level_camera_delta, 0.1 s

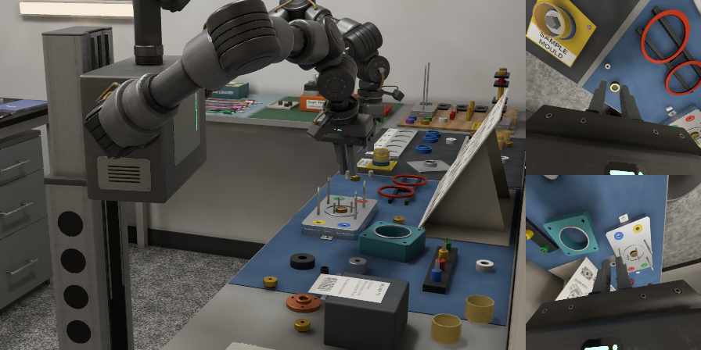R 174 404 1460, 16 94 30, -88 0 48, 11. L 282 473 1939, -1 100 -1, 13 0 -99, 25. Base. Camera 566, 0 28 96, 100 0 0

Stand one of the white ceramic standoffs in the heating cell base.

R500500567500467500498 L513528517500496499500
